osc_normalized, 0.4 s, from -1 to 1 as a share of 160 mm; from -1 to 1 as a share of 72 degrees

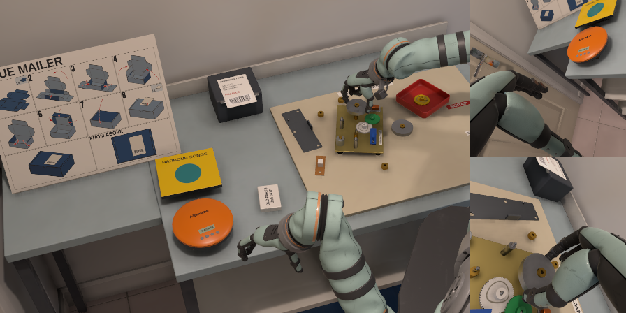R 401 -482 71, 0 0 -100, 96 -28 0, 31, tips 13 9 104, 13 68 105, 6 37 53. L 391 102 194, 0 0 -100, -100 0 0, 81, tips 13 10 103, 18 -89 104, 3 -89 105. Base. Camera 83 775 1222, 33 -62 -71, -92 -40 -8

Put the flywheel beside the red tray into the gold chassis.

[-0.001, 0.006, -0.038, 0.001, 0.001, -0.006, 0.61, 0.000, 0.000, 0.000, 0.000, 0.000, 0.000, 0.000, 0.000, 0.000, 0.000, 0.000, 0.000, 0.000, 0.000, 0.000, -1.00, 0.000, 0.000, 0.000, 0.000, 0.000, 0.000, 0.000, 0.000, 0.000, 0.000, 0.000, 0.000]
